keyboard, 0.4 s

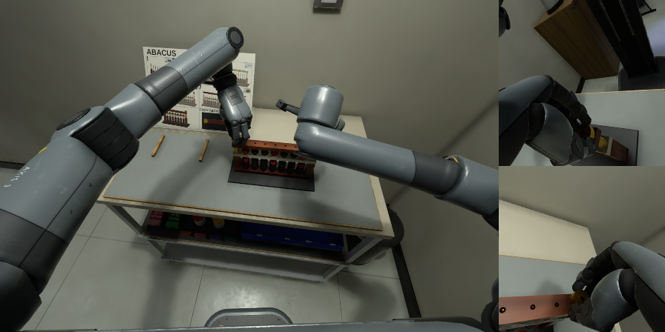R 193 454 435, -1 100 1, 68 0 73, 16, tips 16 31 124, 25 62 124, 6 65 124, -14 43 56. L -43 453 465, 0 100 0, -54 0 84, 17, tips 17 -31 123, 25 -63 124, 6 -64 124, -13 -42 57. Camera 634, 0 79 62, 100 0 0

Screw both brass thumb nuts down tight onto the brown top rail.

R> e5 x15 L> e5 x15
